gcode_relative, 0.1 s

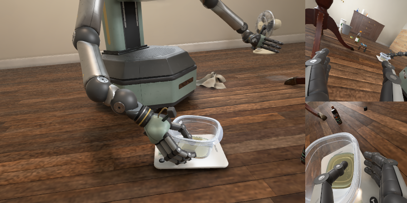R 489 -381 62, 70 34 -63, 27 -94 -21, 40, tips 0 -30 145, 23 28 147, 0 28 147, -23 28 147. L 504 495 235, 63 -77 -7, -73 -62 30, 126, tips 0 76 145, 23 -74 147, 0 -74 147, -23 -74 147. Camera 725 -811 430, -59 70 -40, 78 62 -7

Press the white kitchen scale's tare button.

T1 G91 G1 X-0.4 Y-1.1 Z3.2 A0.0 B0.0 C0.0 S41.9
